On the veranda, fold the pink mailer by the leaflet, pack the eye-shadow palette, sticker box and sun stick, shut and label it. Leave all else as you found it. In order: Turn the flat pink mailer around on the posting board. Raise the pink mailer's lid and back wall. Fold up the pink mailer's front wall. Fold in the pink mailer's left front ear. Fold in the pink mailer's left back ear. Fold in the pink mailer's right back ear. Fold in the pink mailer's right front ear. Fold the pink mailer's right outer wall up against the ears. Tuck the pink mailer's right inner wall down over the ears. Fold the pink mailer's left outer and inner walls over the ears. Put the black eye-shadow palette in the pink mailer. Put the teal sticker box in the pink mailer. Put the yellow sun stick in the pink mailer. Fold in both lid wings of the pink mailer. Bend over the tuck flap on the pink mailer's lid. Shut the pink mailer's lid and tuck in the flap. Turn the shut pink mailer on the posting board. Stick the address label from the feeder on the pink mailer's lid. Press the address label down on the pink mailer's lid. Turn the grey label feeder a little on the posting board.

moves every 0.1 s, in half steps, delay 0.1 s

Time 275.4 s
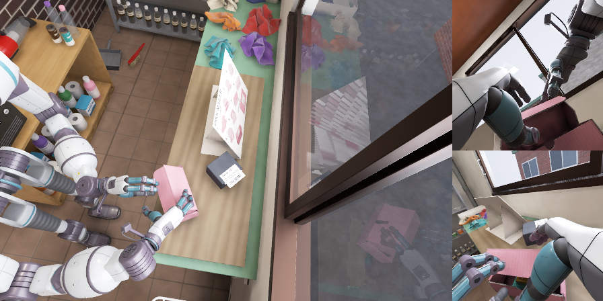C564 R471742311476567570592493538119t521479648i530637650m506637651e360757241 L456747322596528501472596500058t521481653i530403654m506402654e328759415

hold
hold
R502506497496498511500t500501501i500499501m500498501 L506496506498500499500
R503510495492498518500t500504503i500495503m500495503 L514490511
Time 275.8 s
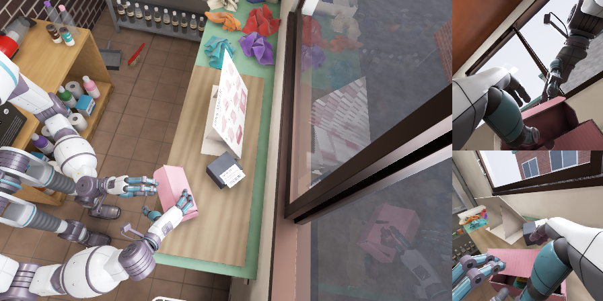C564 R471743311474567569592496539119t521479648i530637650m506637651e361757240 L456747323596528501472596500058t521481653i530403654m506402654e328759415

R505506496494498515500t500505503i500494503m500494503 L521486515
Rt500507503i500493503m500494502 L521488515
Rt500506502i500497501m500499500 L520492514
Rt500507502i500496501m500499500 L521494512
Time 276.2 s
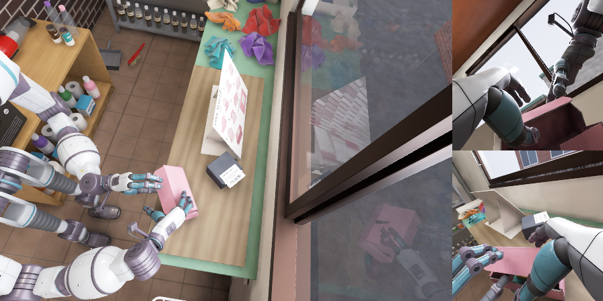C564 R471743310469567567592503539119t521486652i530629653m506631654e364755239 L460744325596528501472596499058t521481653i530403654m506402654e331759416

L523496512
R500500500t500506502i500496502m500496501 L523496509
R494504499t500497499i500501500m500498501 L510502503
R489508496i500502500m500498501 L495508497
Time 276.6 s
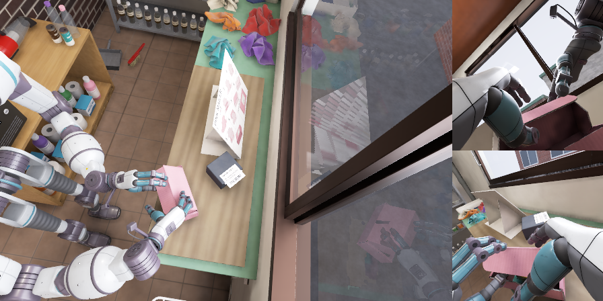C564 R471743310469567567592503539116t521492653i530626655m506630654e363755239 L464744327596528501472596499058t521481653i530403654m506402654e333759417

R485510494501500498500 L485516494
R485510494 L483518493
R489510496 L485516494
R490508497500500500500 L485508494
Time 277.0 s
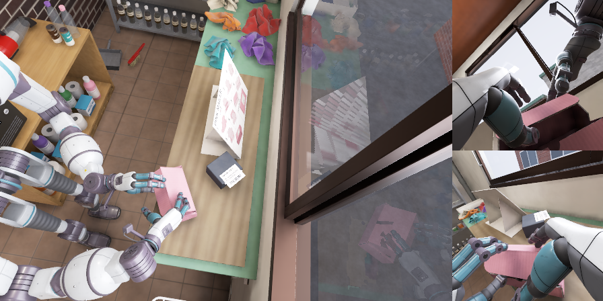C564 R468745309470567568592502539119t521487652i530629654m506630655e360756238 L461747326596528501472596500058t521481653i530403654m506402654e331759417

R492508498m499498500 L487504495
R490510497500500500500 L485502494
R492508498 L485496494
R493508496500500500500 L485490494
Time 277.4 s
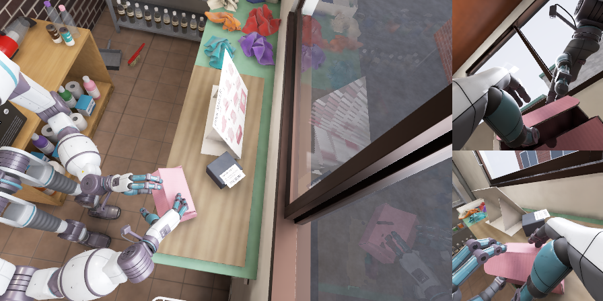C564 R466747309470567568592501539119t521487652i530629654m506631654e357757238 L458747325596528501472596500059t521482653i530403654m506402654e330759417

R495508497500500500500 L487486495
R495508497m499496500 L489484496
R497508498 L493482496t501499501
R497506498m498494501 L495480497
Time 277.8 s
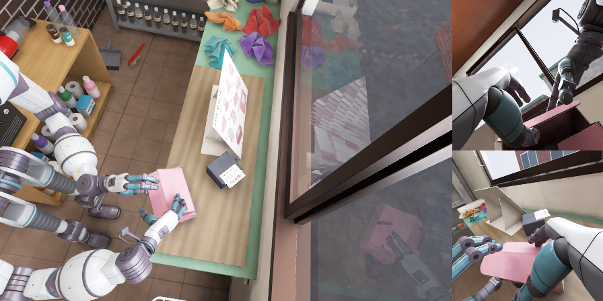C564 R466748308471567568592500539119t521487652i530629654m507631654e356757238 L456744324596528501472596500059t521482653i530403654m506402654e328759416

R497506498 L497480498
R497508498 L498480499t501498500
Rm497493501 L500484500
R498508499 L500488500t500497500
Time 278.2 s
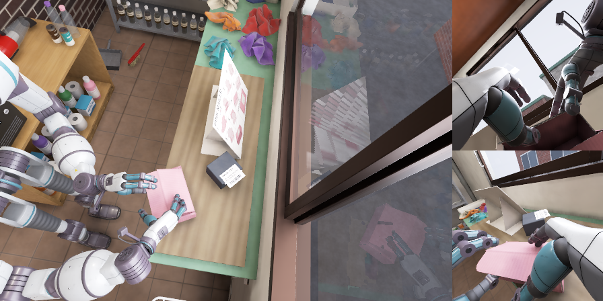C564 R465748308471567568592499539119t521487652i530629654m507631654e355757237 L455741323596528501472596499060t522483654i530403654m506402654e327759416

R498508499m497492502 L502490501
R497508498m496492502 L503490499
R497508498m496491502 L503492499t500496499
R498508499498500503500
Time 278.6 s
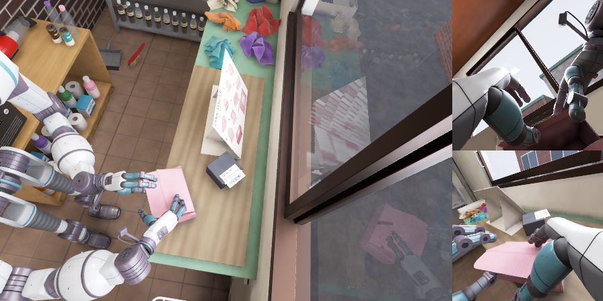C564 R465748308472567569592499539119t521487652i530629654m507631654e355757237 L455739323596528501472596499060t522483654i530403654m506402654e327759415

R498508499m496490501
R498506499m496490501 L502502501t499496499
R502502501 L502510501
R506498501m497490501 L504520500t499497500
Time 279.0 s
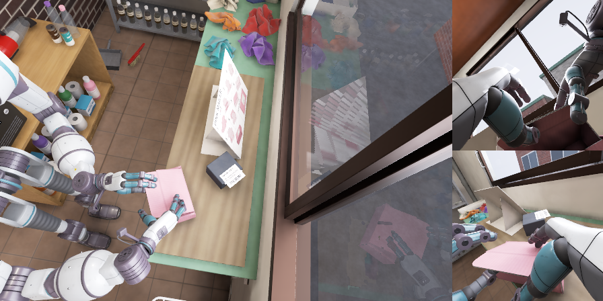C564 R465748308472567569592498539119t521487652i530629654m505629654e354757238 L455740323596528501472596499057t522480653i530403654m506402654e327759416

R508494502499500506500 L510520503
R511490504499500506500t500501501i500499501m498494501 L515514506
R513488505t500499500i500501500m499499501 L520506509t500500501
R515488506498500503500t500502501i500498501m500499501 L521506508t500502500
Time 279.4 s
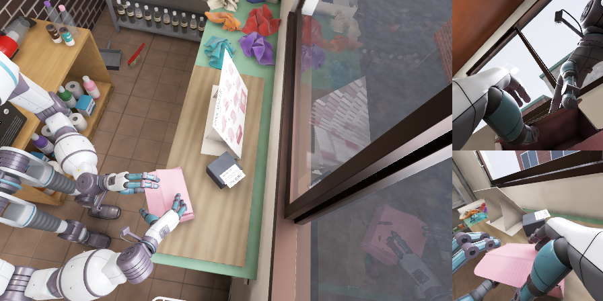C564 R467746309470567568592501539117t521487652i530628654m503621656e358757238 L458742325596527501473596499056t521479653i530403654m506402654e329759416

R515488506t500499500i500501500m500504500 L521510508
R512488507500500500500t500499500m501504500e516500512 L518514508t500502500
R512488507501500494500t500496498i500505498m502510498 L520516509
R510490506502500492500t500496498m502509497 L520518509
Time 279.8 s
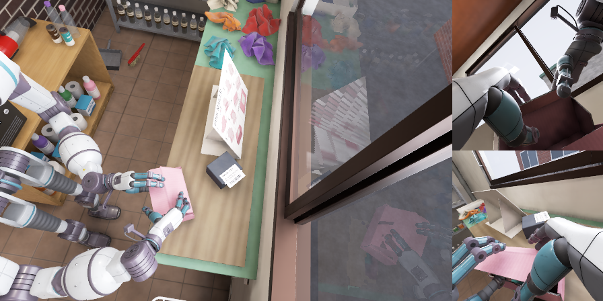C564 R470744310470567568592500540119t521487652i530630654m504627655e361756239 L462745326596528501472596499058t521481653i530403654m506402654e332759417

Ri500503498 L513512505
R502500501501500498500m501503499
hold
Ri500501500 L500500500
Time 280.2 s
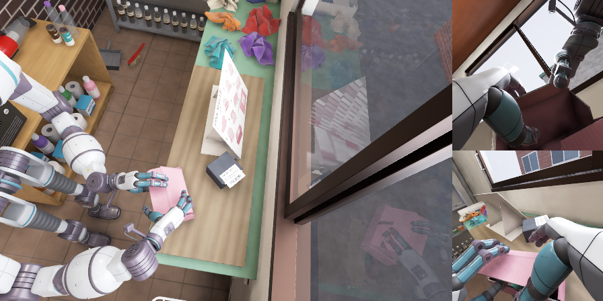C564 R471743311472567569592498540119t521483650i530632652m506633653e362756240 L464747327596528501472596500058t521481653i530403654m506402654e333759417

R500496500 L496500500
R500484500 L473500495
R500468500 L446498489
R498460499 L432496485
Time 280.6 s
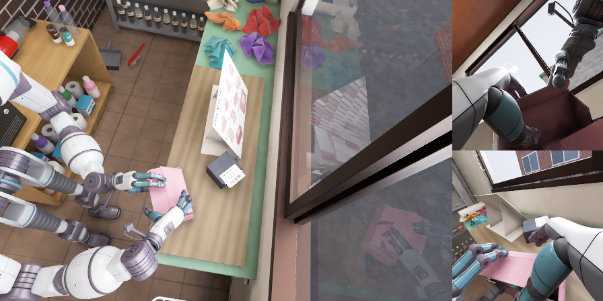C564 R471740311472567569592498540119t521483650i530633652m506633653e363756240 L459746326596528501472596500058t521481653i530403654m506402654e330758418

R498460499t500502501i500498501m500498501 L432492485500498500500t500502500i500498500m500499500
R500474500t500505502i500494502m500494501 L447472487506492501500t500505500i500495500m500495500
R502486501502502501500t500508503i500491502m500491501 L466448487516486505500t500509500i500491500m500492500
R500494500t500510503i500490502m500490501 L484426488522480510500t501510500i500490500m500490500
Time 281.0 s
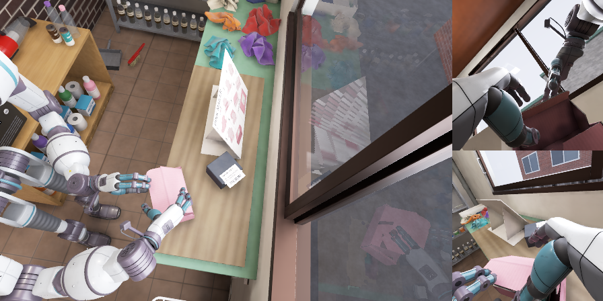C564 R471734311472567569592498539119t521486652i530629653m506629654e365755239 L448742324596528505472596501065t521484653i530400654m506399654e322758417

R500494500t500508501i500492501m500490500 L493420489522480513500t501511500i500489500m500489500
R500494500t500506500i500492500m500489500 L508424495521482515500t500511500i500489500m500489500e481516414
R500494500t500506500i500491500m500489500 L525438501521484519500t500511500i500489500m500489500e525518438
R502494501499502502500t500508500i500490500m500489500 L548450510518488525500t500508500e577520464
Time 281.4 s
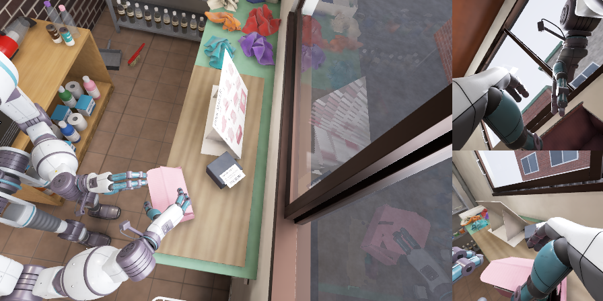C564 R470733311473567569592498539096t521497653i530615655m506614654e366755239 L448726323589537525459590513097t521500653i530383655m506384655e317762398

R502492501t500510500i500490500m500489500 L566458514515492530500e617520488
R502496501t500511500i500490500m500489500 L582474518513498533500e644512508
R502494501t500510500i500490500m500489500 L591486519509504536500e640504506
R500494500499502502500t500510500i500489500m500494500 L594498521506510536500e619498503
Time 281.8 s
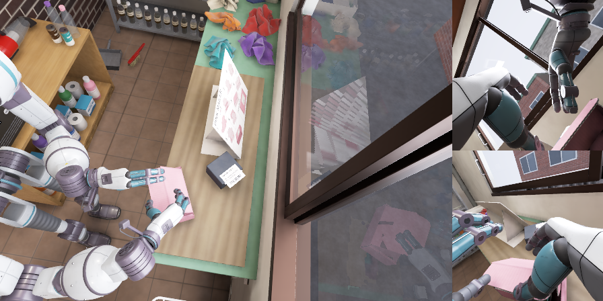C564 R471731311473567569593498538070t521510654i530602655m506599654e366754239 L464720327579552532440578520104t521504653i530380655m506380654e343764397

R500492500t500510500i500495500m500495500 L590508521504514537500e604492506
R500492500499502502500t500510500i500495500m500496500 L584518519502516536500e598486519
R502492501499502502500t500502500i500497500m500497500 L579522519500518535500e593480532
R501498503499502502500t501511498i500488498m500494499 L572528519500522532500e583476540
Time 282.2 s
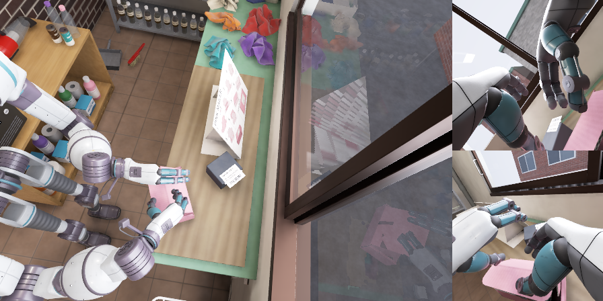C564 R471730311473567569593500536053t521521654i530594655m506594654e367754239 L482724330566570527425560529104t521504653i530380655m506380654e364762399

R501498503499504502500t500501500i500499500m500499500 L566530518498524531500e576472548
R499504502t500503500i500499500m500499500 L558536516498524531500e567470551
R500502500499502502500t499497501i500505501m500502501 L552534514496524530500e564466549
R500506500t500499500 L544536512496526530500
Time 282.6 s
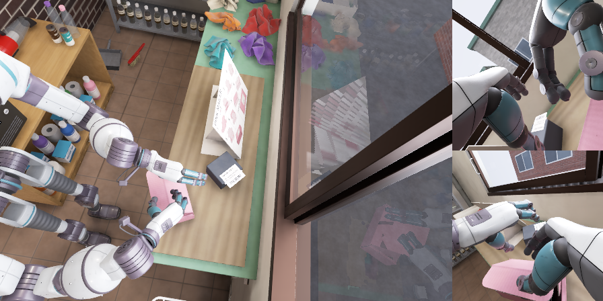C564 R471730311474567569594501535047t521524653i530591654m506592654e367754239 L494731333553583517420543542104t521504653i530380655m506380654e379755408

R500508500501502503500 L538538511497526528500
R500506500 L533538508498528527500
R500506500499502502500 L526540506498528527500
R500506500 L523540504497528528500
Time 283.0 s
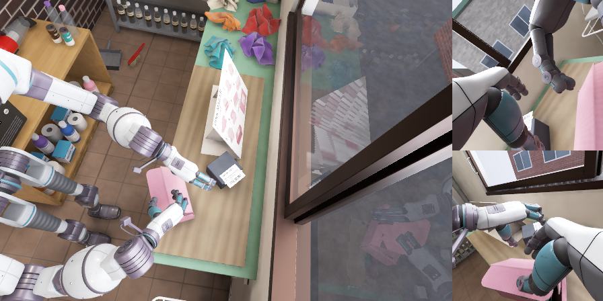C564 R471731311473567570594503533049t521523653i530593655m506593655e367754239 L500739334538592508423527557104t521504653i530380655m506380654e390748417

R500506500 L517540503497528528500
R500508500 L512540500496528526500
R500506500 L505540499497530524500
R499506502 L501540498497530524500
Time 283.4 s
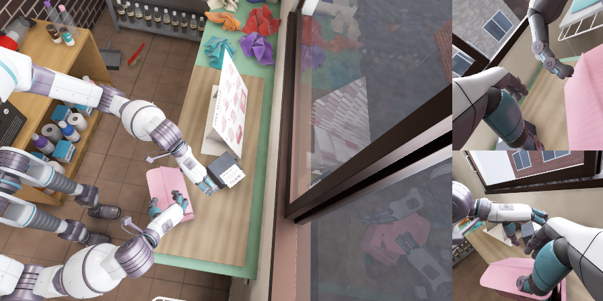C564 R471733311473567569594503533049t521523653i530593655m506593655e366755239 L502747334522598501432514572104t521504653i530380655m506380654e397742423

R500504500500502500500 L498540496499530525500
R500506500 L494542494499530525500
R500504500 L491538492498532522500
L485538491498532522500
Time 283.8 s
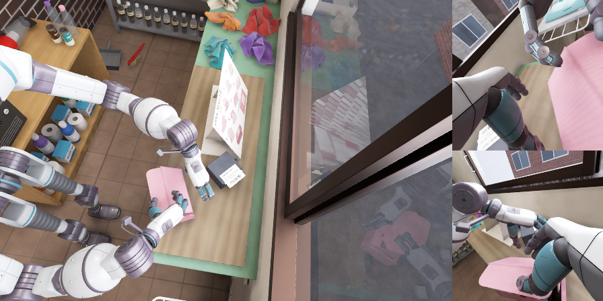C564 R471734311474567570595503532049t521523653i530593655m506593655e365755239 L500755332505600498449505586104t521504653i530380655m506380654e404737424

L482534492499528521500
R500500500 L488522493499518513500
L495508497
hold
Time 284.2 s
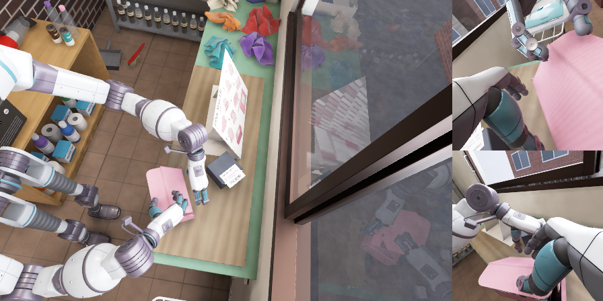C564 R471734311474567569595503532049t521523653i530593655m506593655e365755239 L497759331495600497461501592104t521504653i530380655m506380654e407736422

hold
L495518497
R500502500 L492534493
R498506499503500495500 L489536491
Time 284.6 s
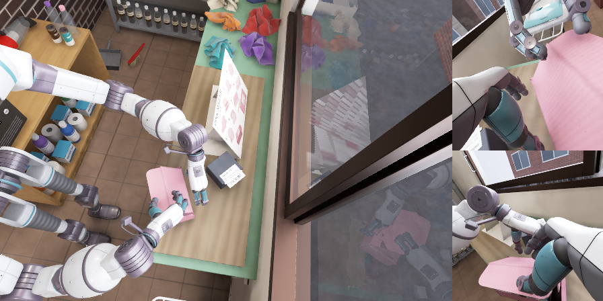C564 R471734311474567570595503532049t521523653i530593655m506593655e365755239 L496763330495600497461500592104t521504653i530380655m506380654e405737422

R497510498505500487500 L491524495
R496514500506500482500 L489512496
R494514499507500481500 L488506497
R494514499510500476500 L492500498
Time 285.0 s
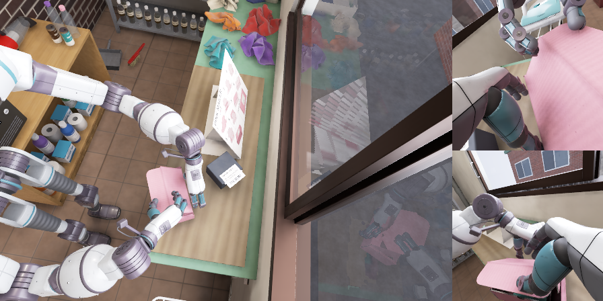C564 R471736311481567572594491532049t522523653i530593655m506593655e359757240 L494766329495600497461501592104t521504653i530380655m506380654e403738422

R492516498510500471500e444520520
R492518498511500469500
R495516497512500468500t499500500
R496518500512500468500e450508498
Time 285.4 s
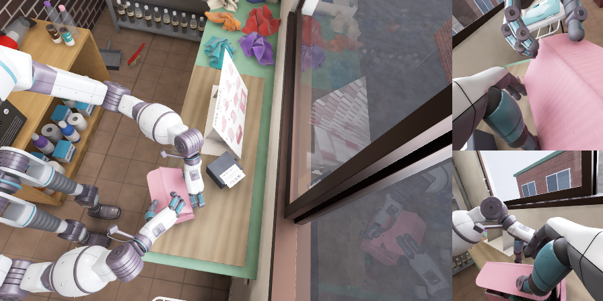C564 R470739311495564577590469531050t522523653i530593655m506593655e348761244 L494766329495600497461501592104t521505653i530380655m506380654e403739422

R497518501511500469500e458502480
R504520500509500477500e473500486
R508522502506500485500e487502502
R513518505e498502511
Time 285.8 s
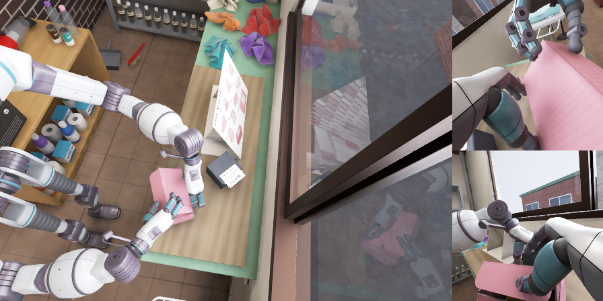C564 R471742311506559580583452529051t522522653i530593655m506593655e342761242 L494766329495600497461501592104t521505653i530380655m506380654e403738422

R513520505t498501500
R515518506500500504500t498502500
R513518505498500508500
R510510503
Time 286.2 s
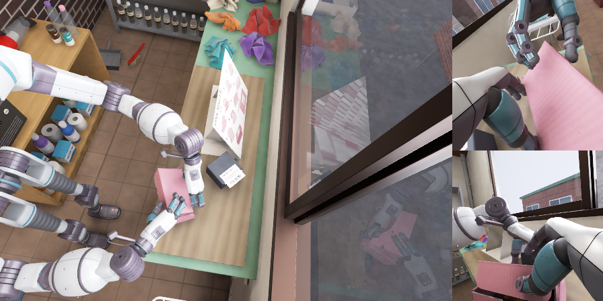C564 R473746312504559580584454529052t522521654i530593655m506593655e344761243 L494766329495600497461501592104t521505653i530380655m506380654e403738422

R505504503
Rt498504500
hold
Rt498504499
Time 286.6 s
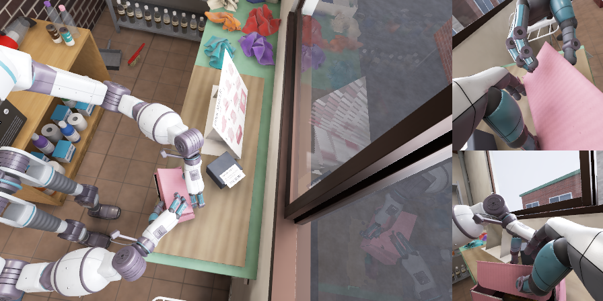C564 R473746312504560580584455529051t522521654i530593655m506593655e344761243 L494766329495600497461501592104t521505653i530380655m506380654e403738422

Lt501499500
R502504501499500502500
R503512499498500508500
R503518499496500511500t497503500
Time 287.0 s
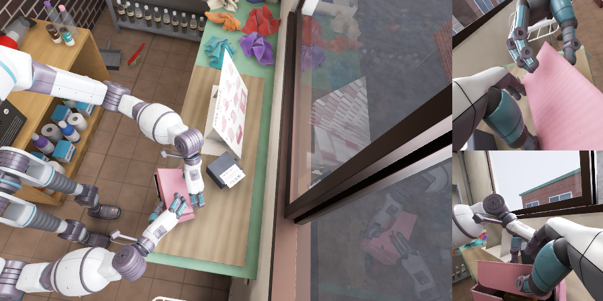C564 R473747312502561580585457530050t522523653i530593655m506593655e345761243 L494766329495600497461501592104t521504653i530380655m506380654e403738422

R502520501495500513500
R502520501497500510500t497504500 Lt502500500
R500522500498500503500
R496518500
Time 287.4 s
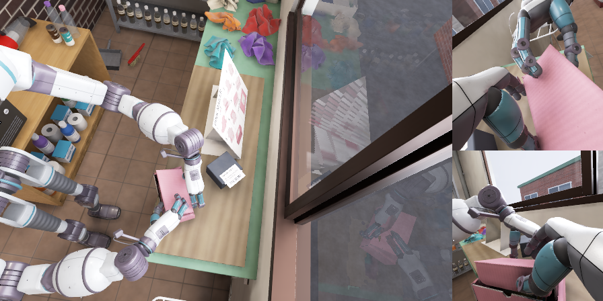C564 R473752312498562578588464531051t522522653i530593655m506593655e345761242 L494766329495600497461501592104t521504653i530380654m506380654e403738422

R490512497
R486508496
R482504494500500500500t498504499
R481502493499500502500
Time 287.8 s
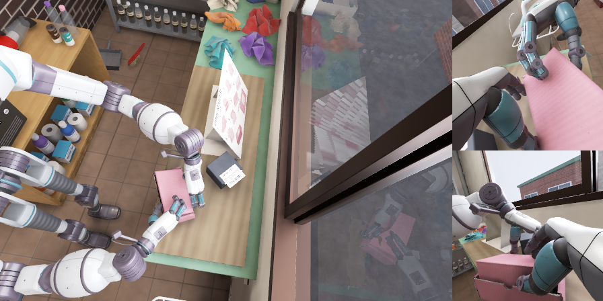C564 R470753311498562578588464531050t520524653i530593655m506595655e342761241 L494766329495600497461501592104t522504653i530380655m506380654e403738422

R479502492498500503500t499503499m499497499 Lt501500500
R479504492498500508500t500501500 Lt499500500
R481510493496500511500m499496498
R487514495496500514500t501499500m499495498
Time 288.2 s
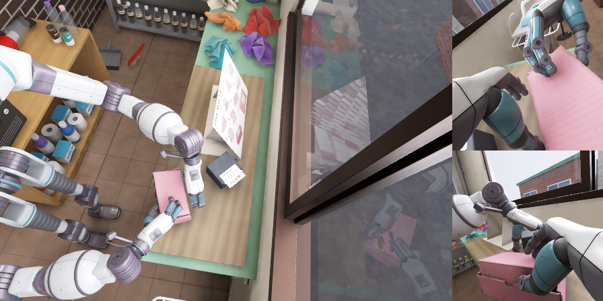C564 R466754310496564577589468531049t519525653i530593655m506596655e339761239 L493766329495600497461501592104t522504653i530380655m506380654e403738422

R490518497495498516500
R492518498494498515500t501499500m500495499
R495514497495500513500t501498501m500495500
R497514498497500510500
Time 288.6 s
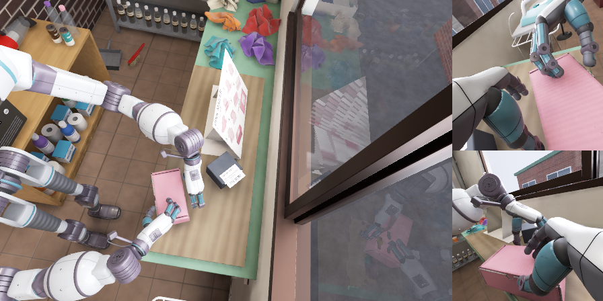C564 R465757309490565575592476533049t520524653i530593655m506594654e340760237 L494766329495600497461501592104t522504653i530380655m506380654e403738422

R497514498497500510500t501499500
R497516501
R497516501497500505500
hold
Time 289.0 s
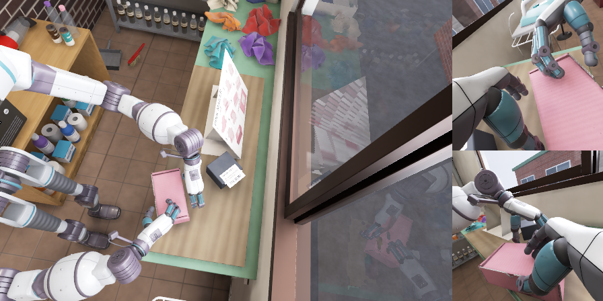C564 R464757309488566575592480532050t521523653i530593655m507594654e341760236 L493766329495600497461501592104t522504653i530380655m506380654e403738422

hold
L503498499
Rm497495500
Rm497494501
R499512502 L504486500
R499508502 L509462501
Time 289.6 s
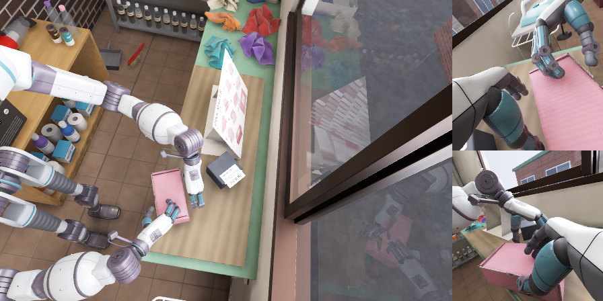C564 R464757309489566575592479532050t521523653i530593655m507594655e340760236 L493765329495600497461501592104t522504653i530380655m506380654e403738422

R499504502 L509442505t500503500i500497500m500497500
R499502502 L501440510501502498500t500506500i500495500m500494500
R497498501 L491448520501506498500t500509499i500493500m500491500
R497492501m498495499 L480454534501508498500i500495500m500493500
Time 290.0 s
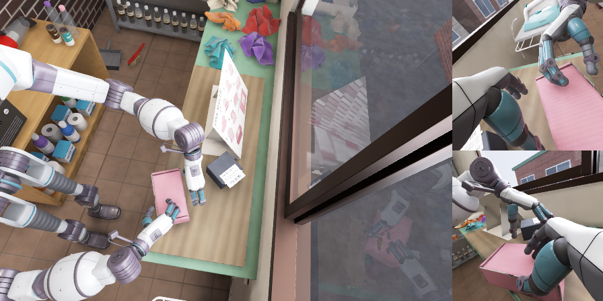C564 R464756309488566574592480533049t521523653i530593655m505592655e341759236 L494754331496600498462501593117t521511653i530374654m506374655e407735425

R497486501m499496499 L467462552501508498500i500496499
R499480502m500500499e510500503 L454472570501508498500
R501484503m502504500 L447480582501508498500
R501492503 L443490589502508501500
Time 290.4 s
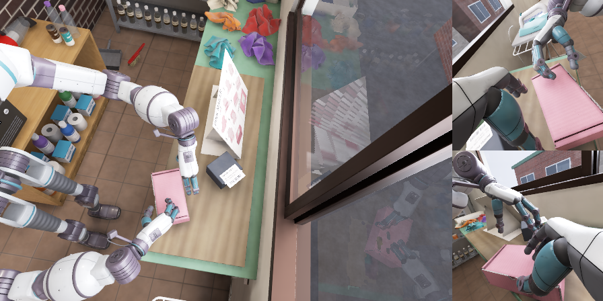C564 R464753309487566574593482533048t521523653i530593655m505590654e342760236 L485747345499600499468501595119t522514652i530372654m506370655e400731438

Rm501503500 L444492587500508500500e436482573
L446494584500506500500e433480570
L451494575503506499500e442478563
L461492563503506499500
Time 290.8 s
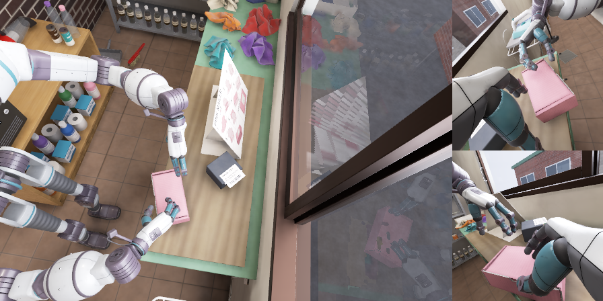C564 R464753309487566574593482533050t521523653i530593655m506593654e342759236 L475745362500600499472501596119t522514652i530372654m506370655e387727453

L472494544
L488496521
L497500505
hold
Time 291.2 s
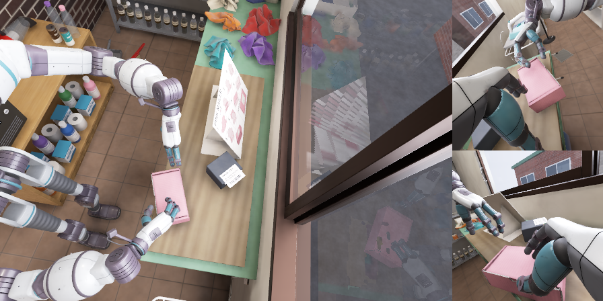C564 R464753309487566574593482533050t521523653i530593655m506593654e342759236 L471744368501600500474500597119t522514652i530373654m506370655e383725457

hold
R499496502496500500500t500497500i500503500m500503500
R499492502489502498500t500493500i500507500m500507500
R501488503487502499500t500490500i500509500m500510500
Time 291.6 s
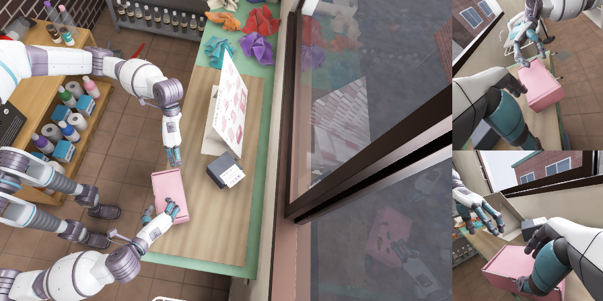C564 R464752309488569572593482533056t521520653i530596655m506596654e343759235 L471744368500600500474500597119t522514652i530373654m506370655e383725457

R501490505487502499500t500489500i500510500m500510500
R503492506487502499500t500489500i500511500m500510500
R503492506487504499500t500489500i500511500m500511500
R503492506487502499500t500489500i500511500m500511500
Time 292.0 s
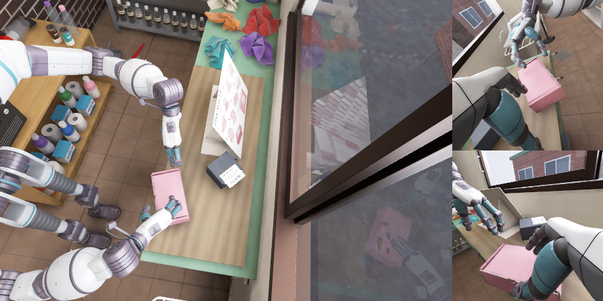C564 R464751310489575565593485533083t521506653i530610655m505610654e346758234 L471744368500600500474500597119t522514652i530373654m506370655e383725457

R502492508487502499500t500489500i500510500m500511500
R504494509488502497500t500489500i500510500m500511500
R503496511488502497500t500489499i500509500m500511500
R503496511487502499500t501490498i500510498m500510499
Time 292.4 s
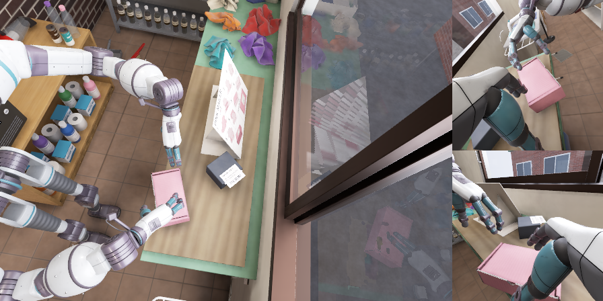C564 R465750312491581558594487533113t521491653i530625655m505625655e349758234 L471744368500600500474500597119t522514652i530373654m506370655e383725457

R506494510487502499500t501490496i500510496m500510497
R505498512487502499500t500488495i500511495m500511496
R505498512487502499500t500488494i500510494m501510495
R505498512487502499500t500493496
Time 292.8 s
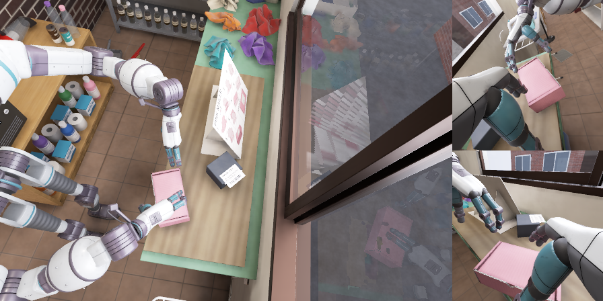C564 R466749314492586550594490532119t522478648i530637649m506638650e353757235 L471744368500600500474500597119t522514652i530373654m506370655e383725457

R506498513488502497500m500503498
R506500513488502497500
R506498513485502498500
R507498511485502498500
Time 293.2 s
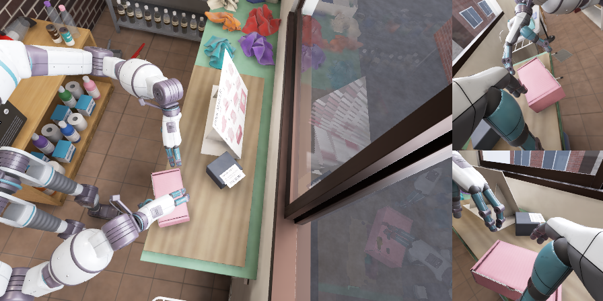C564 R468749316494591542595492531119t522475646i530640647m506641648e358756236 L471744368500600500474500597119t522514652i530373654m506370655e383725457

R505500512487502499500
R505502512488502497500
R506502513488502497500
R506502513487502499500
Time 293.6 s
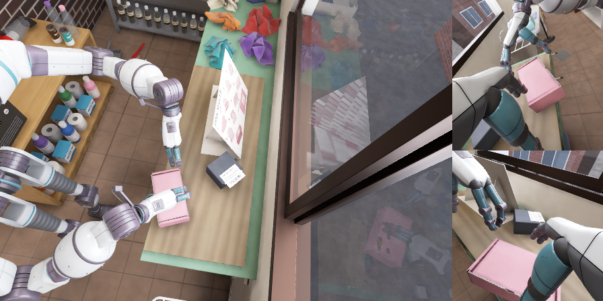C564 R469749318496594533595494531119t522475646i530640647m506641648e362756238 L471744368500600500474500597119t522514652i530373654m506370655e383725457

R506504513487502499500
R505504512487502499500
R505504512488502497500
R503504511488502497500
